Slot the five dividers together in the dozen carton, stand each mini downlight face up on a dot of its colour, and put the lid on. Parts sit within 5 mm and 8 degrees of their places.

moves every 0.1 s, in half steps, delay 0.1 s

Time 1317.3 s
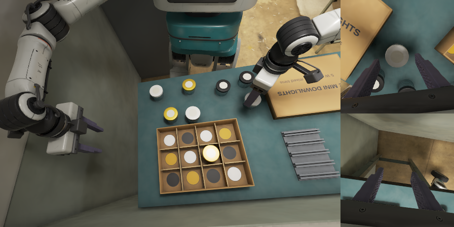C566 R416625279500600500491500600063e398566351 L555640320501600500436500423080e626551327

hold
hold
L504484496
L510468490
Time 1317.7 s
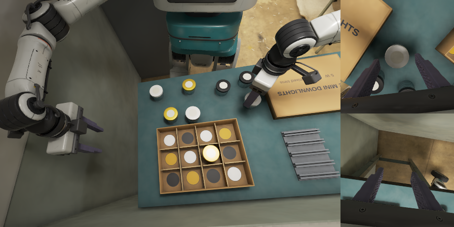C566 R416625279500600500491500600063e398566352 L555640320500600500436500423080e626551327

L518448484
L524430480
L530414477
L532406475
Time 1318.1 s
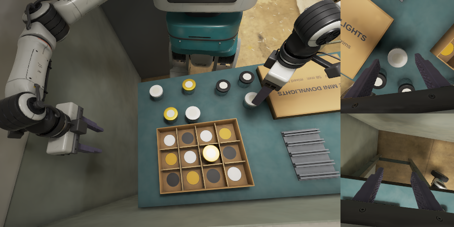C566 R416625279500600500491500600063e398566352 L559627316500600500436500423080e631550333

L530412475
L526424480e508484520
L520444484e502484512
L512464490e500488506
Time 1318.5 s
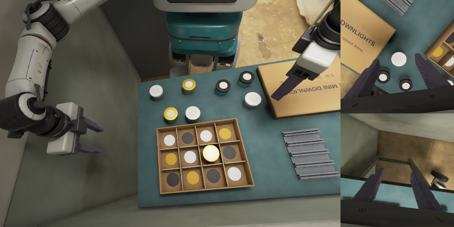C566 R416625279500600500491500600063e398566352 L565609311500600500436500423080e635547339

L506482494
hold
hold
hold
L494516506
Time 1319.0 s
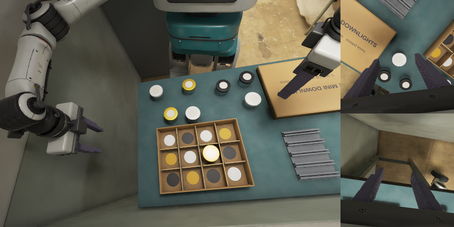C566 R416625279500600500491500600063e398566352 L566606310500600500436500423080e635546340

L486534512
L476554518
L470570525
L466584529
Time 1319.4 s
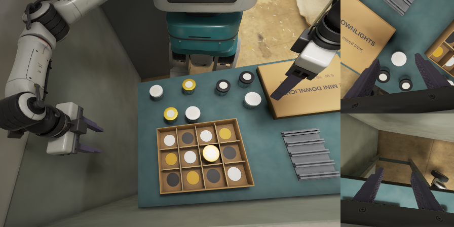C566 R416625279500600500491500600063e398566352 L563613313501600500436500423080e634547338

L466592529e477504466
L470586525
L478574518
L488556510
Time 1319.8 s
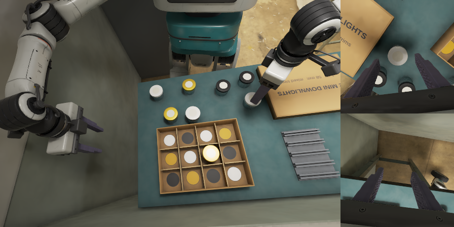C566 R416625279500600500491500600063e398566351 L557632318501600500436501423080e628548331

L494538504
L498520500
L500506500
hold
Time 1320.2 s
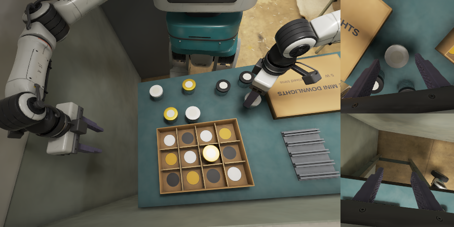C566 R416625279500600500491500600063e398566351 L555641320501600500436500423080e626551327

hold
L506484496
L512468492
L518446486
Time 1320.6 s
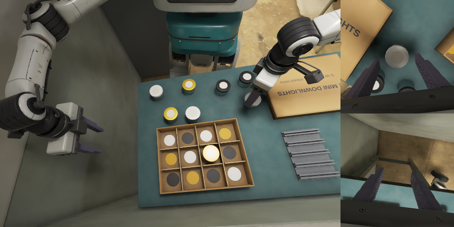C566 R416625279500600500491500600063e398566352 L556638319500600500436500423080e627551328

L522430480
L528414476e525484538
L532406473e523480538
L530412475
